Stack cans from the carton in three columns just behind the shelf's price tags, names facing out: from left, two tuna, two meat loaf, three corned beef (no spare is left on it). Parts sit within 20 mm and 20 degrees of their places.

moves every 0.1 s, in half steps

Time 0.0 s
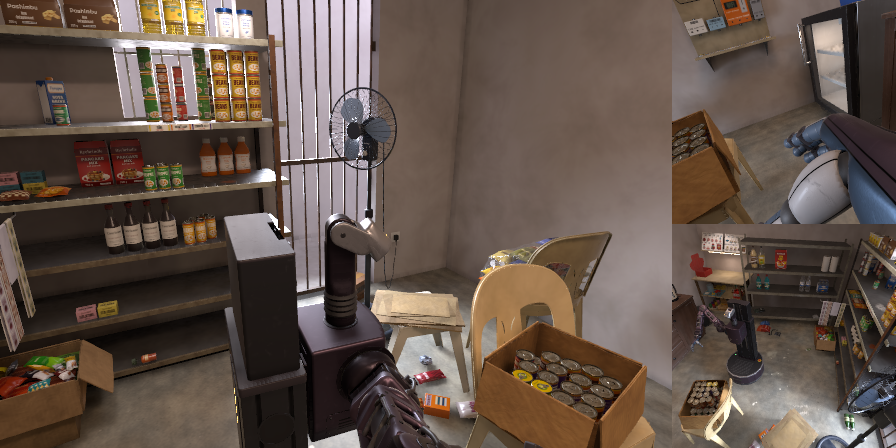C518 R599651373519558579598498479081t513490603i518589604m503590605r489590602l476588586e521587319

R500500502
R500498502
R500492502e500492500
R500482504e502482500
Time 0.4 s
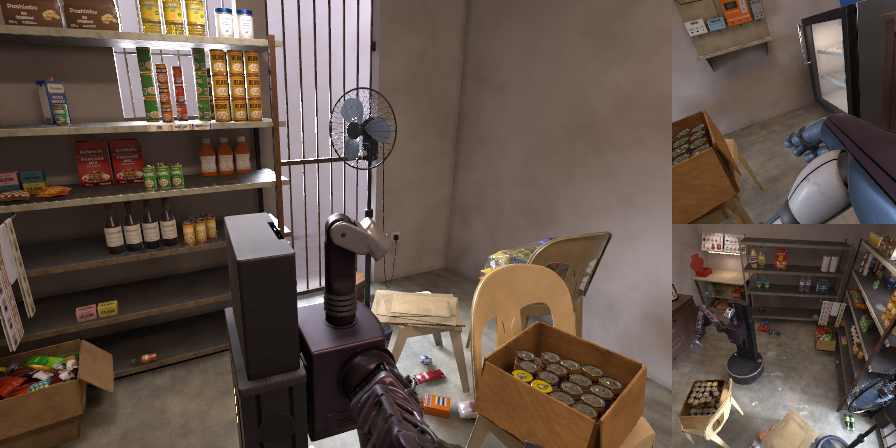C518 R599650373519558579598498479081t513490603i518589604m503590605r489590602l476588586e521587320

R500472504e502472500
R500464502e502464500
R500456502e500458500
R500446502e496450502
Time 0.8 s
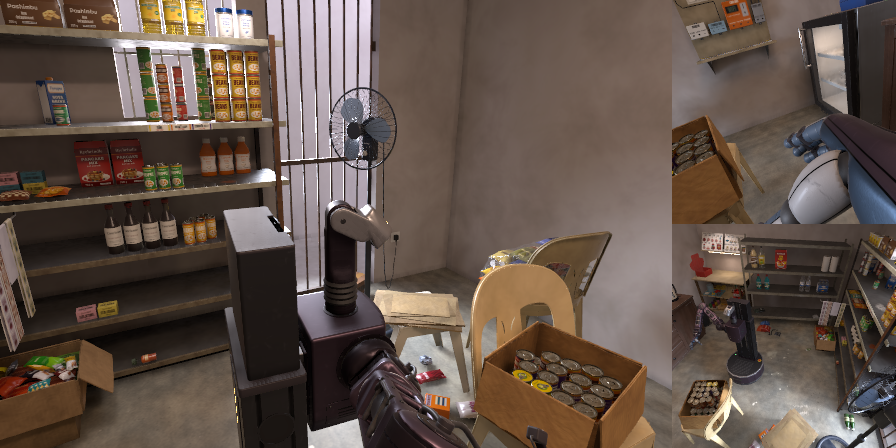C518 R599643373519558579598498479081t513490603i518589604m503590605r489590602l476588586e521581320

R500444504e496448502
R500450502e498452500
R500452502e500452500
R500452502e500454500
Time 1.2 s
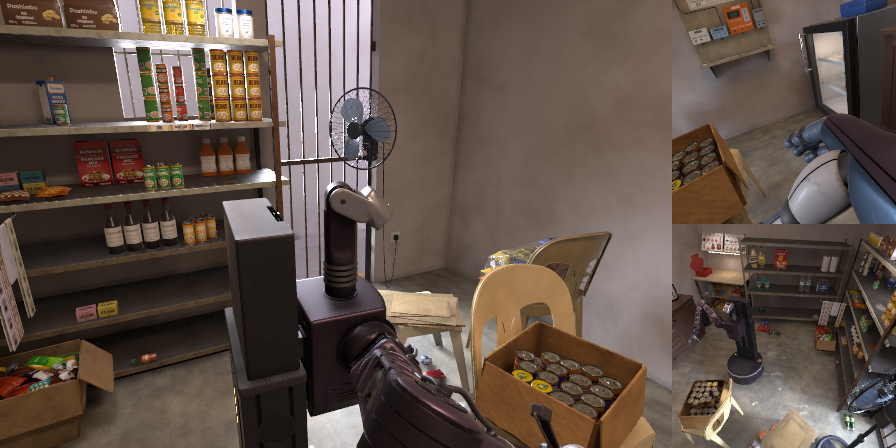C518 R599633373519558579598498479081t513490603i518589604m503590605r489590602l476588586e520571320

R500450504e500452500
R500454504e502454498
R500454502e504454500
R500452502e502452500
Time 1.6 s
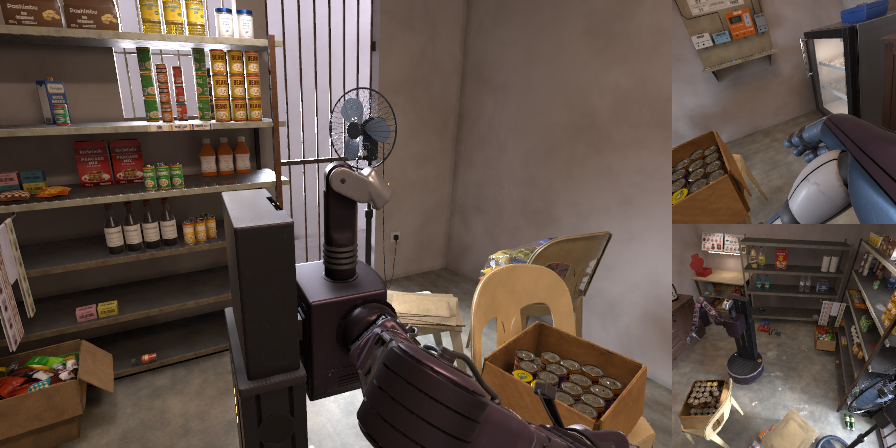C518 R599625373519558579598498479081t513490603i518589604m503590605r489590602l476588586e520562320

R500452502e502452500
R500450504e502452500
R500450504e500452500
R500450504e500452500
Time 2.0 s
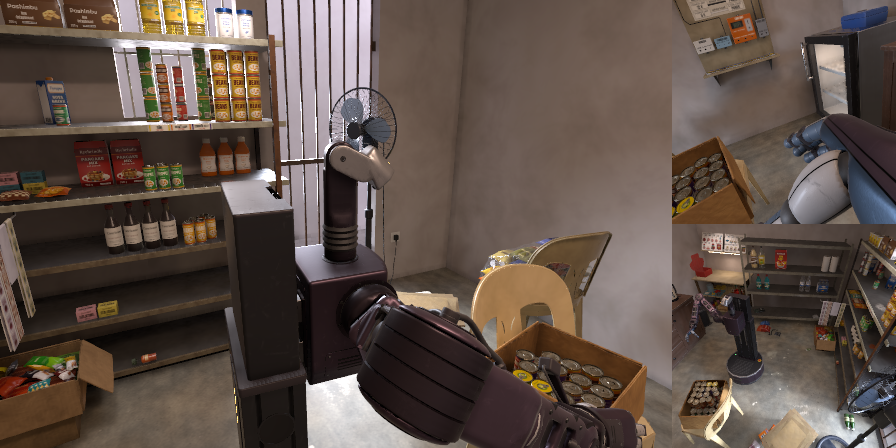C518 R599615373519558579598498479081t513490603i518589604m503590605r489590602l476588586e520553320

R500454502e502454500
R500454502e502452500
R500454502e502454500
R500452504e502454500
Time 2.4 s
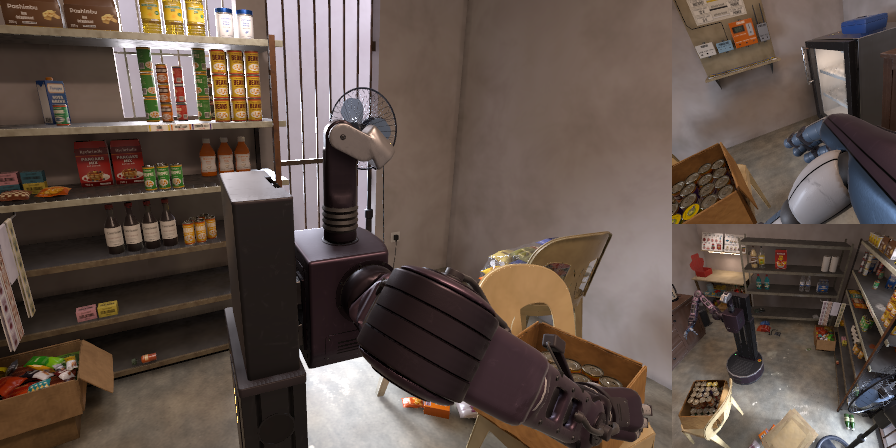C518 R599607373519558579598498479081t513490603i518589604m503590605r489590602l476588586e520544320

R500452504e502452500
R500454504e504454500
R500456504e504454500
R500452504e500454500
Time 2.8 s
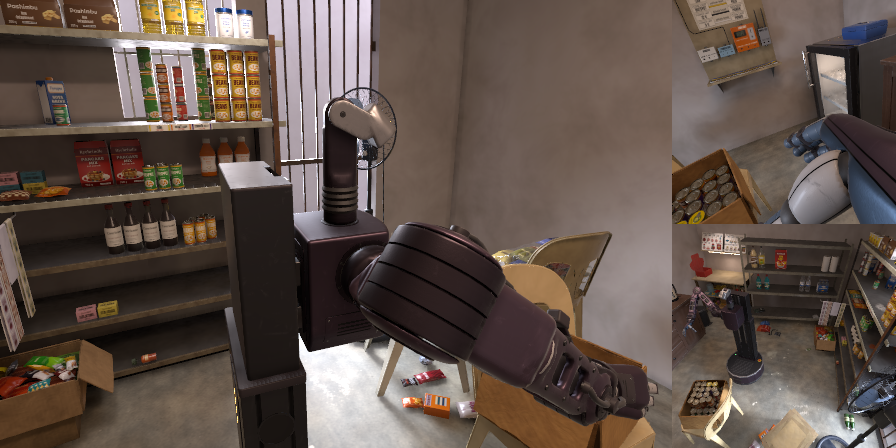C518 R599598373519558579598498479081t513490603i518589604m503590605r489590602l476588586e520535320

R500452504e500454500
R500454502e500454500
R500456502e502456500
R500456502e502456500
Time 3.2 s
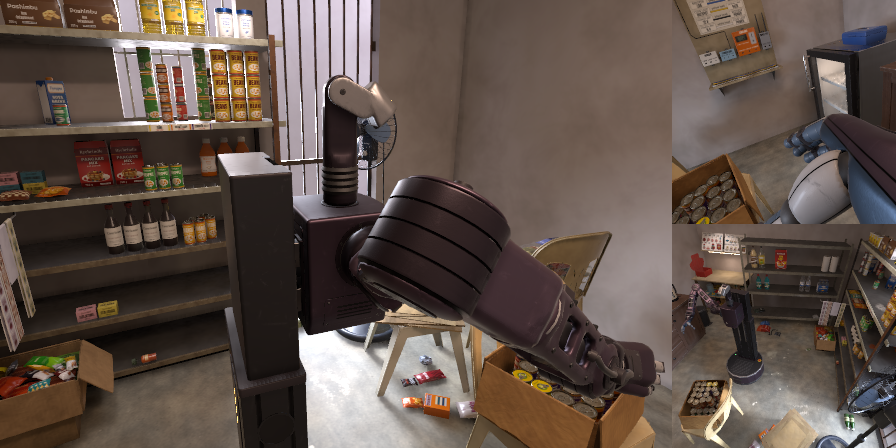C518 R599589373519558579598498479081t513490603i518589604m503590605r489590602l476588586e520526320

R500454504e502456498
R500456504e506456497
R500462504e510458495
R502470504e508466497
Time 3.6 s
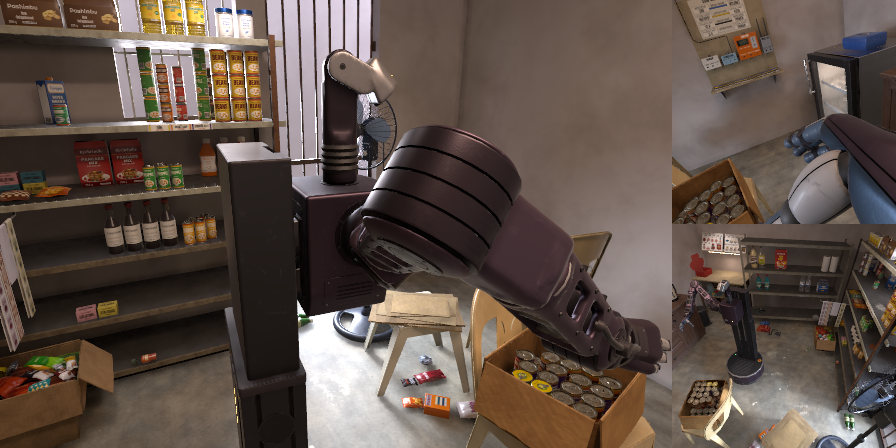C518 R599580373519558579598498479081t513490603i518589604m503590605r489590602l476588586e520517320

R500482504e506478497
R500490504
hold
hold
hold
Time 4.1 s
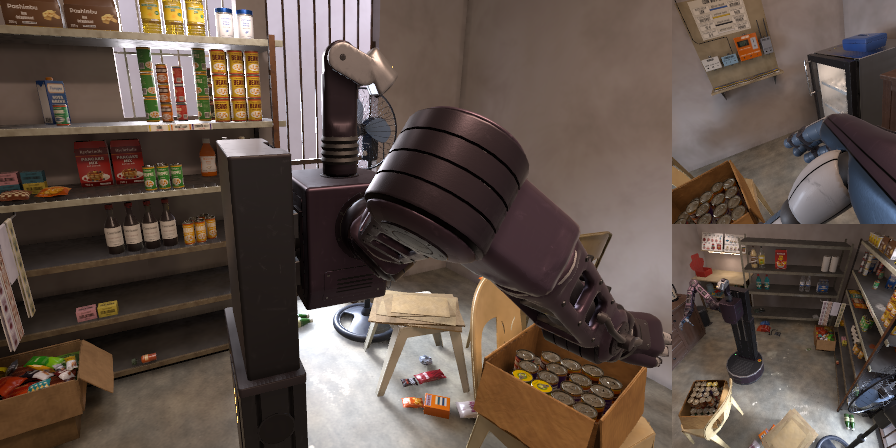C518 R599578373519558579598498479081t513490603i518589604m503590605r489590602l476588586e521514319

B505502506
B514506518
B527511534
B538516549
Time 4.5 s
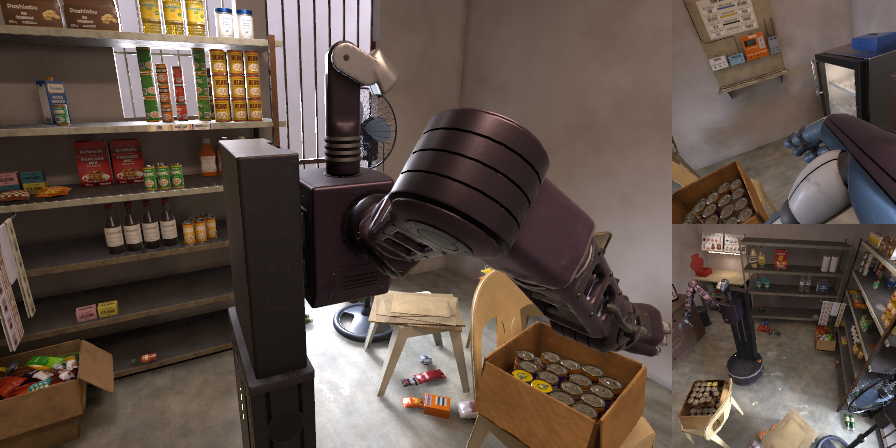C518 R604578381515558580599497483081t513490603i518589604m503590605r489590602l476588586e530515324

B548521562
B553524569
B558527575
B558527576
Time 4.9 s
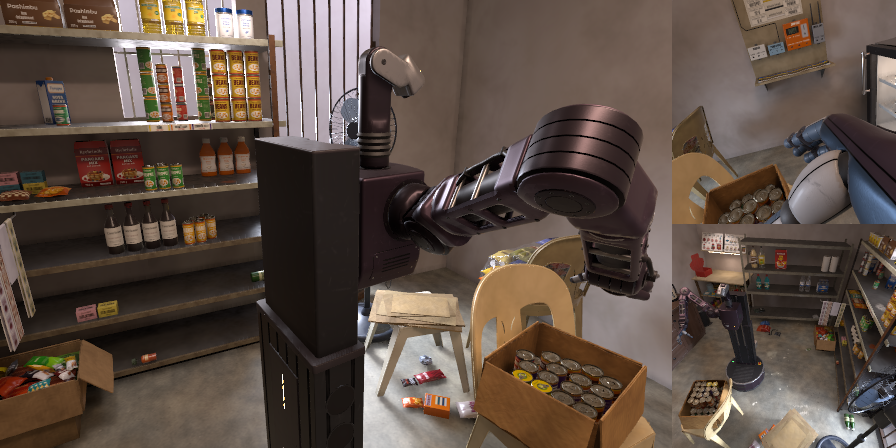C518 R627578420499558582600498502081t513490603i518589604m503590605r489590602l476588586e564514350

B556526573
B553524569
B545520559
B535515546
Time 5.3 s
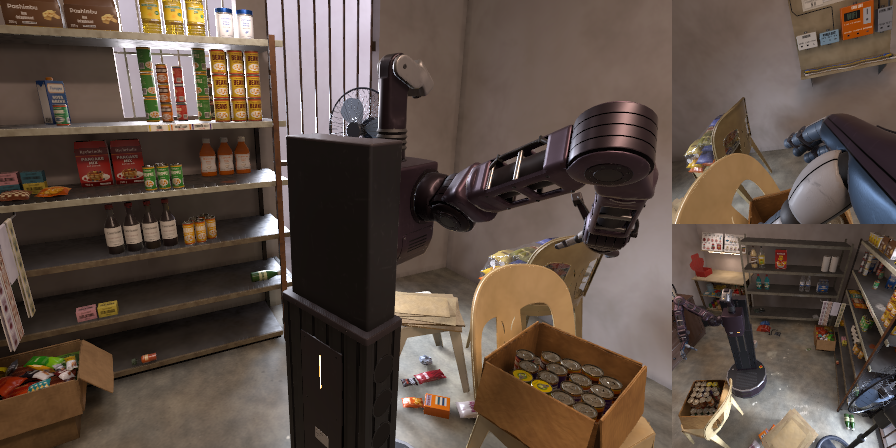C518 R641579463484558580598498521081t513490603i518589604m503590605r489590602l476588586e592514381

B525510532
B512505515
hold
hold
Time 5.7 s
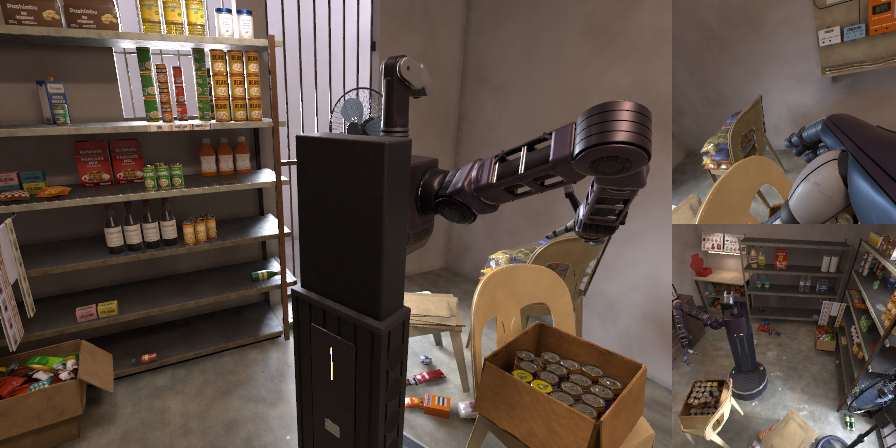C518 R644579477479558579596498527081t513490603i518589604m503590605r489590602l476588586e599514392

hold
hold
hold
hold
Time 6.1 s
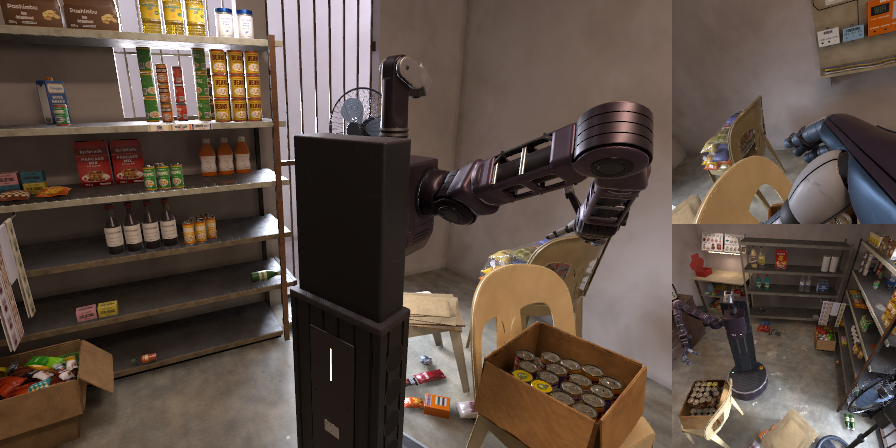C518 R643578476479558579596498527081t513490603i518589604m503590605r489590602l476588586e599514392

hold
hold
R498500504
R497504510500498502500
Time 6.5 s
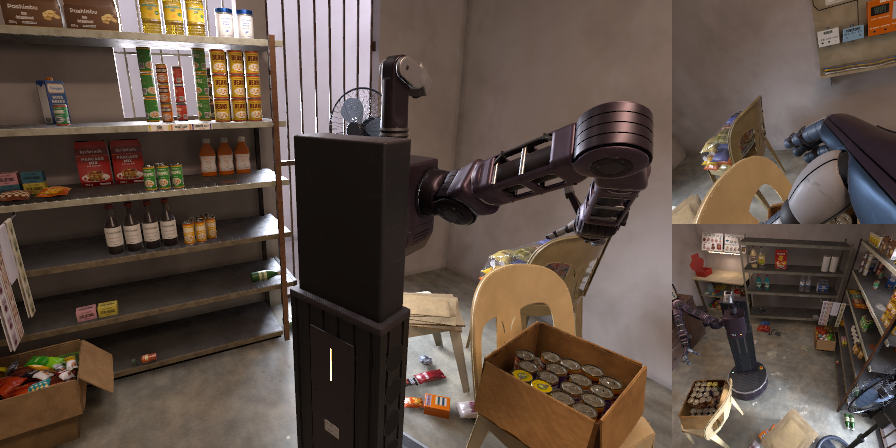C518 R643578476479558579596498527081t513490603i518589604m503590605r489590602l476588586e599514392

R494508519498494504500e519502508
R488512529499492506500e529504516
R483518538499488508500e538504521
R478522548499486512500e546512524
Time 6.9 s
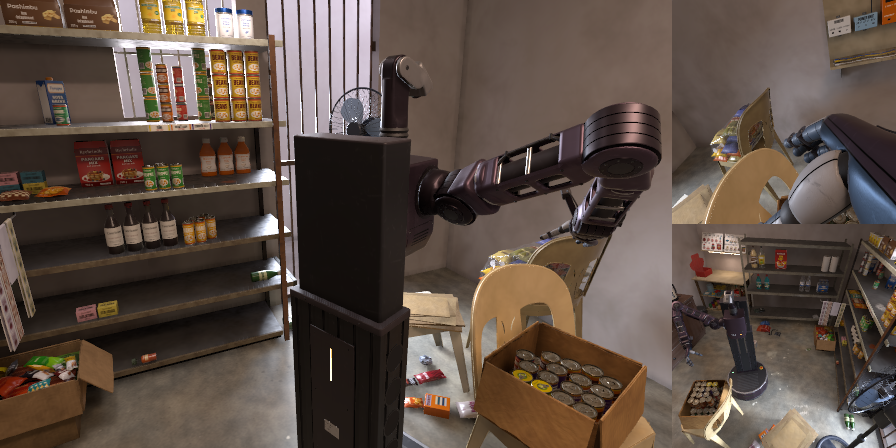C518 R641581481472557577594502533081t513490603i518589604m503590605r489590602l476588586e604515394

R473528555499482514500e557518529
R465530559500482518500e559524529
R457536564500480522500e565534534
R452538566502480526500e565544534
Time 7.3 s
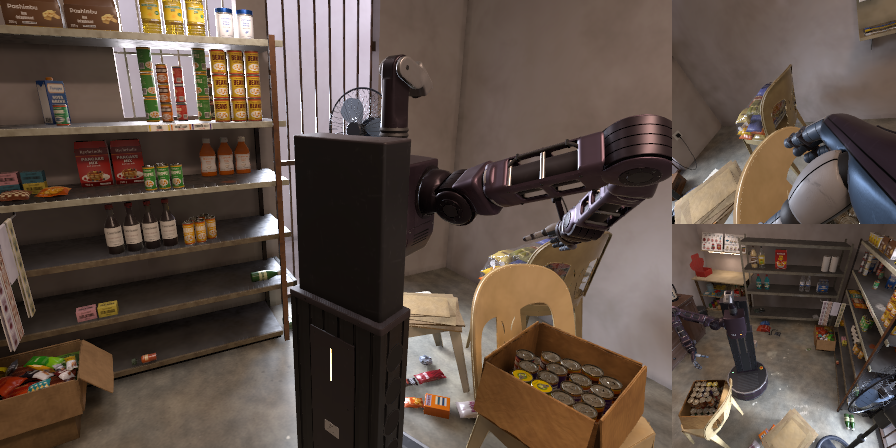C518 R634587492455552573588514544081t513490603i518589604m503590605r489590602l476588586e615519400

R446538567506482528500e563556535
R441538565509484531500e559568531
R437536562509486535500e553580528
R439532556511490537500e542590520
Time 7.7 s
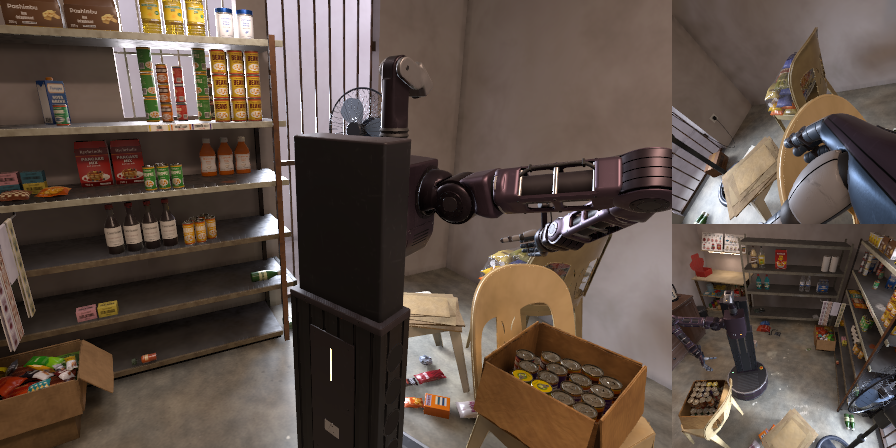C518 R623593504438537570579529555081t513490603i518589604m503590605r489590602l476588586e627532406

R442526549511496539500e529596512
R449522541514502541500
R459520532514508543500
R472518521516514541500
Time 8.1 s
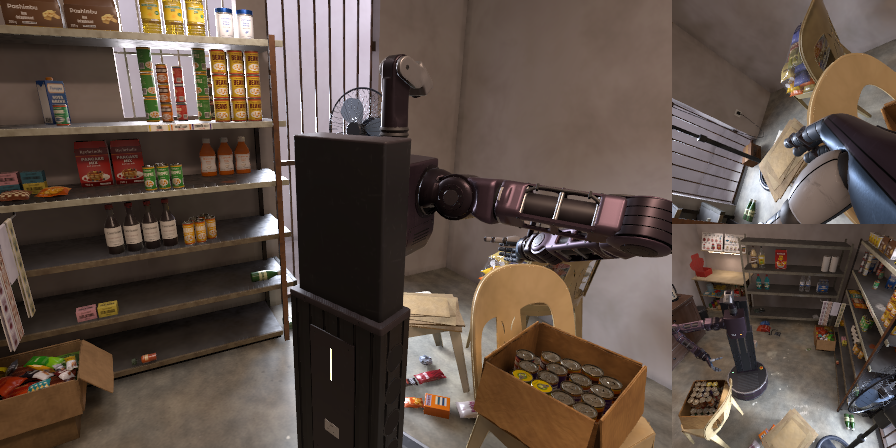C518 R614597511433512573570544557081t513490603i518589604m503590605r489590602l476588586e630551406

R485516507515514529500e459608465
R500516496516512503500e427620448
R517524482514510473500e398632439
R531530469510512449500e385620444
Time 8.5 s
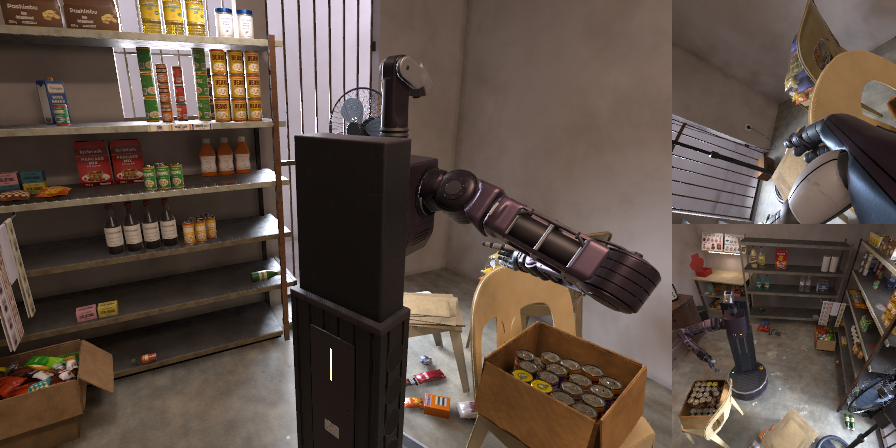C518 R615600510438504578573540556081t513490603i518589604m503590605r489590602l476588586e619572399

R537538463499514440500e386600462
R546552452489520441500e379588468
R553562437479524446500e376572477
R553570421470526450500e374558483
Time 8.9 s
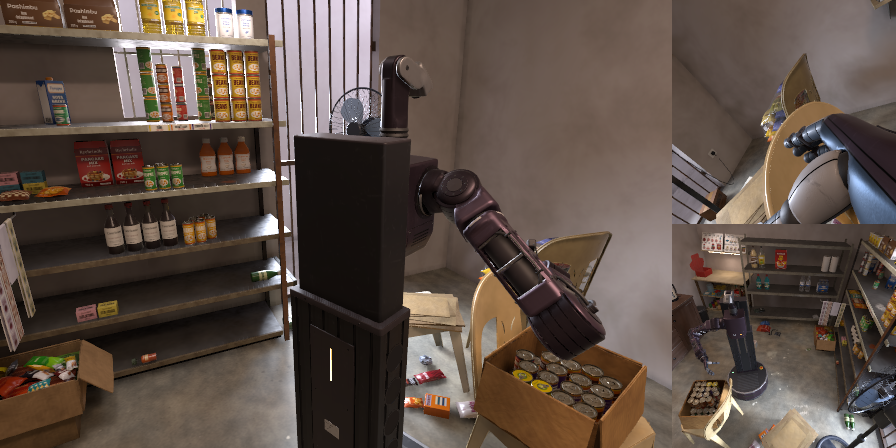C518 R625611499456534583590509543081t513490603i518589604m503590605r489590602l476588586e596589393

R552576405462528457500e375546489
R545580392457530466500e377536495
R534580383454530474500e382528502
R521576378450528480500e390518506
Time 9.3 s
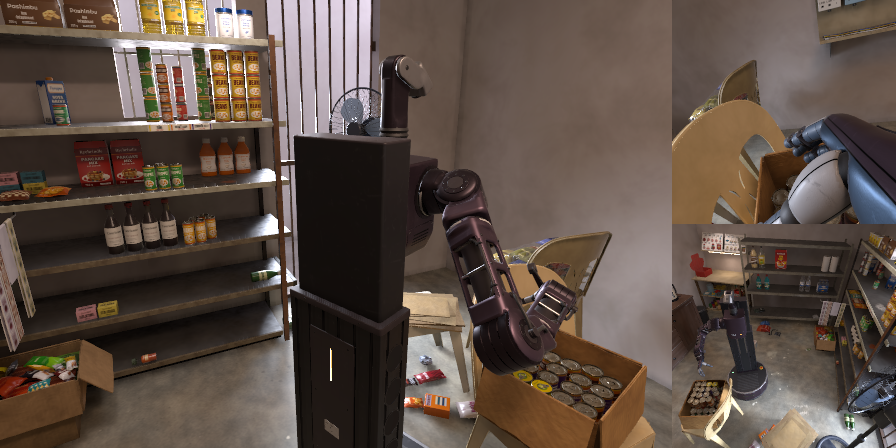C518 R633625480479560577596500526081t513490603i518589604m503590605r489590602l476588586e573596392

R510568381453526486500e403512511
R502560383455524492500e413506512
R493552392460520497500e423504515
R488542407464516499500e437500514
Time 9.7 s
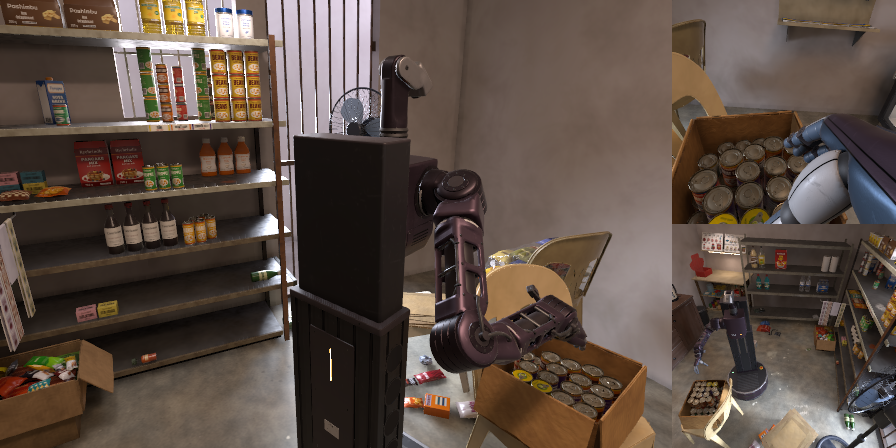C518 R633639454495583556600500509081t513490603i518589604m503590605r489590602l476588586e555597394

R485532425470514501500e451498512
R487524445478510502500e465498509
R491514465486506501500e478498506
R494508482492502501500
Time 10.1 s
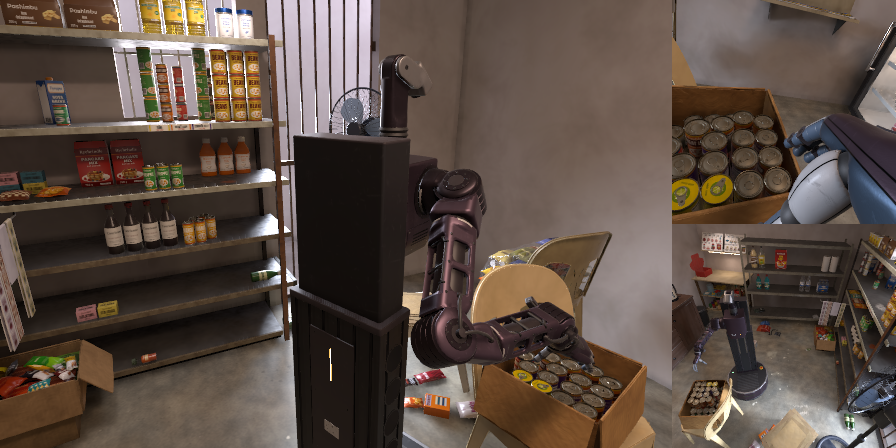C518 R631643444497589545600502503081t513490603i518589604m503590605r489590602l476588586e548597396

R498502496
hold
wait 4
R500498504
R501498506
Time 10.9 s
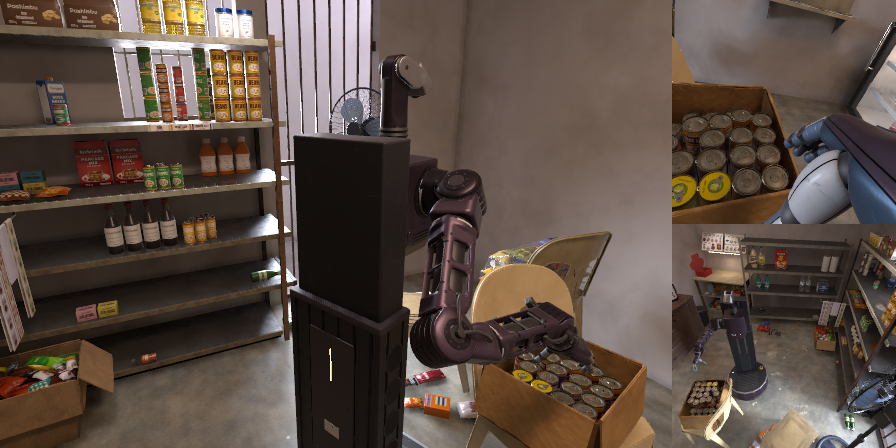C518 R631643443497590544600502503081t513490603i518589604m503590605r489590602l476588586e547597396

hold
hold
hold
B500501500
B499510498
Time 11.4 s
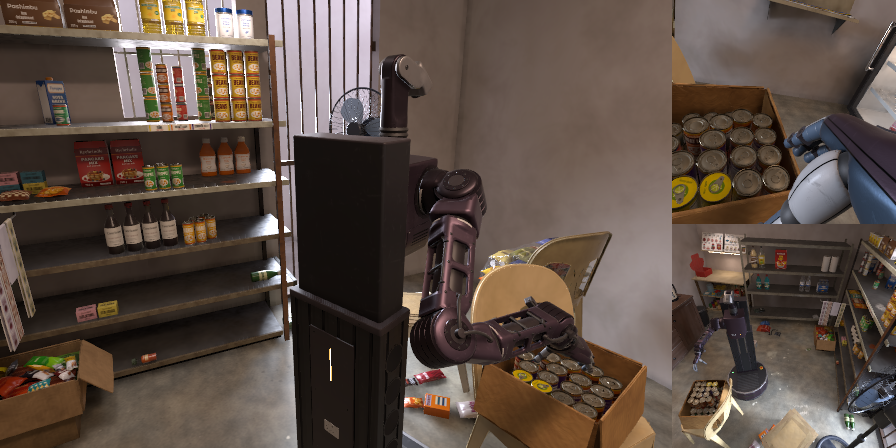C518 R631643444497590544600502503081t513490603i518589604m503590605r489590602l476588586e547597397

B498525494
B497541490
R493496507 B496552488
B495557487
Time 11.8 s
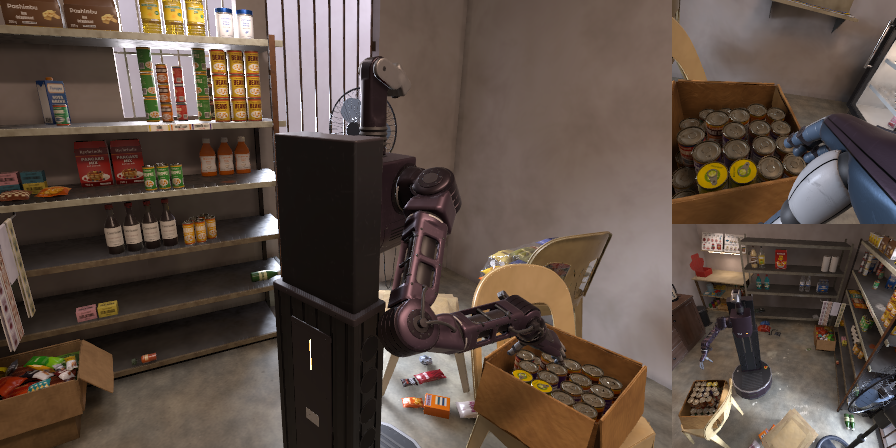C518 R616643452498590544600502500081t513490603i518589604m503590605r489590602l476588586e534597405

B495555488
B496545490
B498532492
B499516496
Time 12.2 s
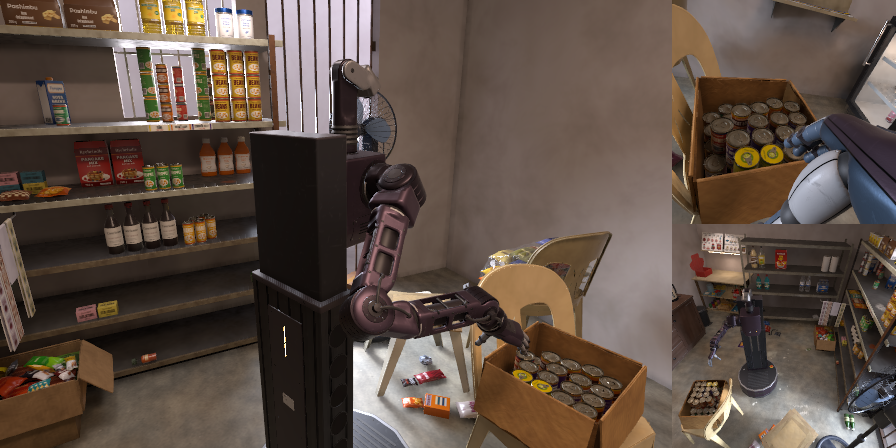C518 R603643459499590544600502498081t513490603i518589604m503590605r489590602l476588586e518597417

hold
hold
hold
hold
